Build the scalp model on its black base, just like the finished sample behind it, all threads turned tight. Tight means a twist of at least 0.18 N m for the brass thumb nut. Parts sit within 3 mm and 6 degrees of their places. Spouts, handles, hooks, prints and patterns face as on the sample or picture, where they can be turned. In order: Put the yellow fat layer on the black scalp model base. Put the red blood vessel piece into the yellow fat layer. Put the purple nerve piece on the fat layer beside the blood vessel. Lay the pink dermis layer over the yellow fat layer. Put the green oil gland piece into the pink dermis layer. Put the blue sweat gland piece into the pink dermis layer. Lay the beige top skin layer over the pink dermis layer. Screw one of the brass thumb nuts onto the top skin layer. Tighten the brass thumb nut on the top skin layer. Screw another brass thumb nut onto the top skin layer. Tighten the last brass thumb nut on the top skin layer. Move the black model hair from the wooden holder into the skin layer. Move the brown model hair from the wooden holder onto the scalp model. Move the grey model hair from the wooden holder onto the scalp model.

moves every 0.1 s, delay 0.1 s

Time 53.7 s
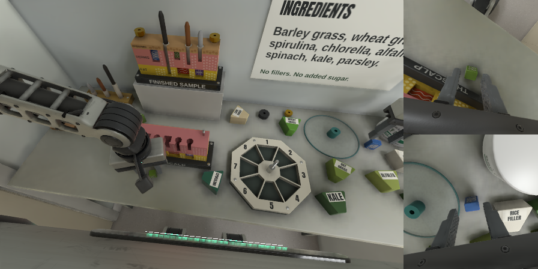C557 R633609318499600501596501471041e630526251 L468616293501600500402501481034e401534299 E505557

L500503501500500500466
hold
L500501500500499500500
hold
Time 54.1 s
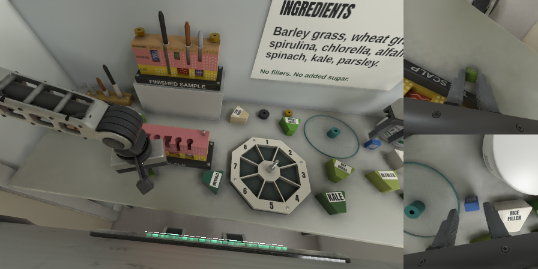C557 R633609318499600501596501471041e630526251 L468617294501600500402501481018e401534299 E505557

hold
R500505500499504500500 L500492500
R501510499499508500500 L501480501500501500500
R501511499 L505460506500504500500
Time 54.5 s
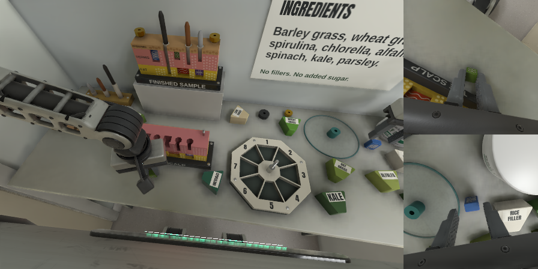C557 R633610318499600500595501469041e630527251 L468616294501600500402501480018e401534299 E505557

R501508500 L510445511500507500500
R500505500 L514440517500511500500
R500503500500500500460 L517445522500514500500e514467506
L521465526500517500500e518477510
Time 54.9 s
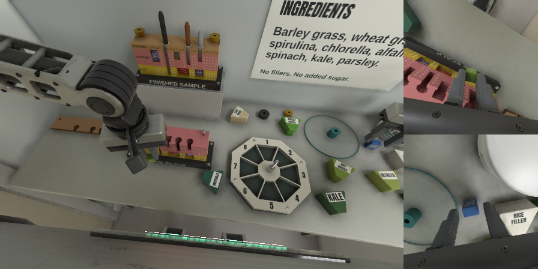C557 R634614317499600500594501465041e630528252 L472595298501600500401501490018e401522299 E505557

R500501500500501500500 L522487526500517500500
L515504519500512500500
L508512510500506500500
L503511504
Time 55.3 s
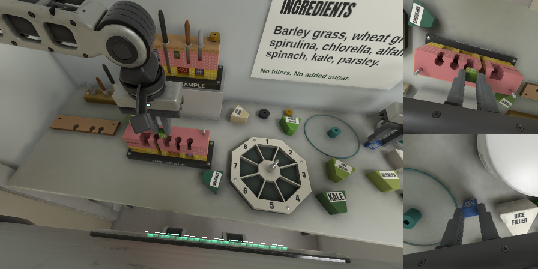C557 R634614317499600500593501464024e630528252 L480586308501600500401501512018e409517303 E505557

L501507501
hold
hold
hold
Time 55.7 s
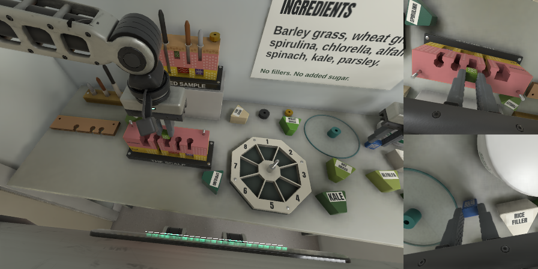C557 R634614317499600500593501464024e630528252 L481590309501600500401501514018e410518305 E505557

L499501500
L499503500
L499505500
L500506501
L500506501
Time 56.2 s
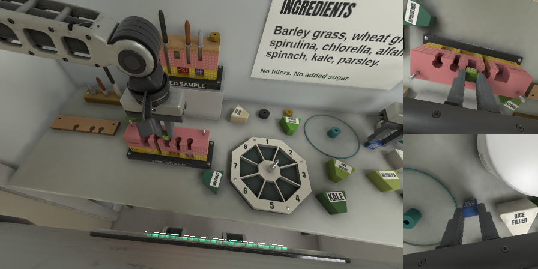C557 R634614317499600500593501464024e630528252 L480591309501600500401501514018e410519304 E505557

L500506500
L500506500
L500506500
L500506500
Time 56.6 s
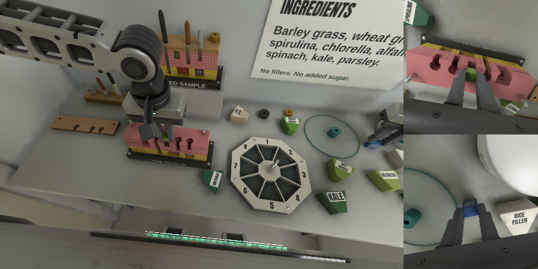C557 R634614317499600500593501464024e630528252 L480593309501600500401501513018e410521305 E505557

L500505500
L500503500
hold
hold
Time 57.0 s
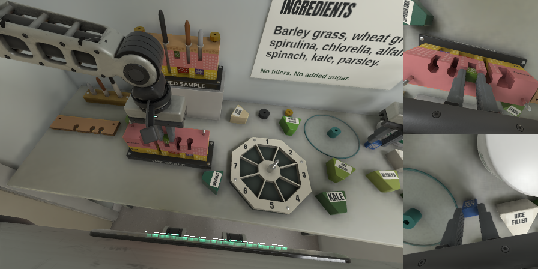C557 R634614317499600500593501464024e630528252 L480595309501600500401501513018e410522305 E505557

R499494500 L500500500500501500511
R498485500 L500499500
R490469500 L500493500500500500500
R480457499500499500500 L498484501500498500500
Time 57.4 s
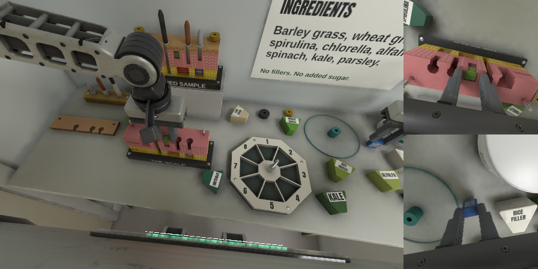C557 R633611317499600500593501464024e630527251 L480595309501600500401501514029e410522305 E505557

R467454499 L490477503500494500500
R457458499500498500500 L480474507500488500500
R448467499 L464482513500479500500e469491476
R443476498499498500500 L451492518500471500538e462497468
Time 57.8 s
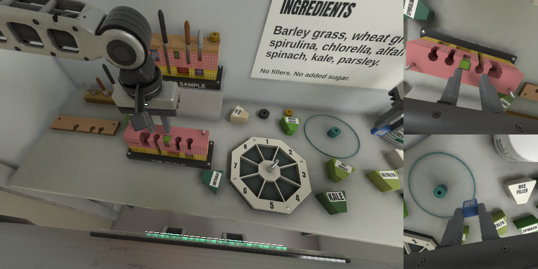C557 R620592317500600501594501466024e631524247 L476587311501600500400501505029e405518301 E505557

R440484498499497500500 L443498521500466500500e462505464
R439488498500497500500 L440500522500464500500e465507462
R439491498500498501500 L439501522500463500500
R440492498500498501500e487487530 L439503522500463501500
